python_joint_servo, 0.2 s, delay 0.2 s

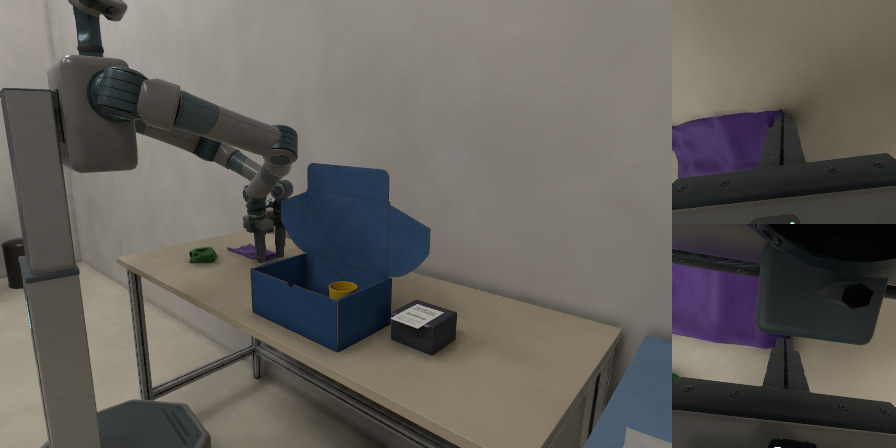R joints 74 12 -119 87 65 -54 82, 562 -4 14, 11 7 -99, 13 -99 -5, 2. L joints 70 3 -109 56 82 -66 -114, 651 12 14, -3 7 -100, 13 -99 -7, 2. Torso joints 877. Base. Camera -223 -1454 528, 60 76 -23, 79 -62 0
right.servo_j([1.285, 0.206, -2.074, 1.527, 1.142, -0.945, 1.425])
right.gripper.move(0.002)
left.servo_j([1.215, 0.050, -1.901, 0.975, 1.431, -1.160, -1.986])
left.gripper.move(0.002)
torso.move(0.877)
base.move(0.000, 0.000, 0.000)

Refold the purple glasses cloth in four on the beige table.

right.servo_j([1.281, 0.202, -2.071, 1.527, 1.133, -0.942, 1.432])
right.gripper.move(0.000)
left.servo_j([1.214, 0.056, -1.900, 0.977, 1.430, -1.159, -1.989])
left.gripper.move(0.000)
base.move(0.000, 0.000, 0.001)
